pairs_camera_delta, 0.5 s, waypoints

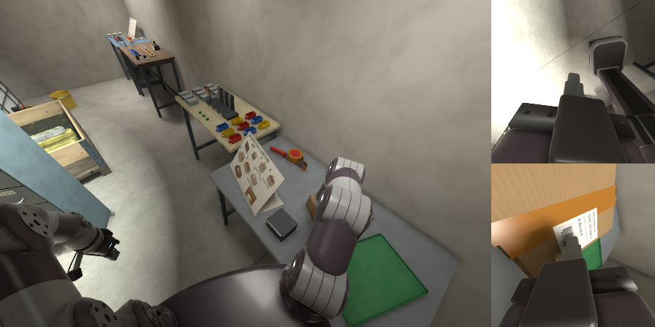R 470 252 913, 63 44 64, 76 -53 -38, 0. L -451 314 623, 0 68 73, 100 7 -6, 0. Base. Camera 962, 0 -68 -73

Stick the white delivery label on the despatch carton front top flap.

R: position x=+1 y=-4 z=-4 rotation rx=-0.1 ry=+0.1 rz=+0.0 | L: position x=+1 y=+0 z=+0 rotation rx=+0.0 ry=-0.1 rz=+0.0 | base forward=+0 left=+0 turn_left=+0.0
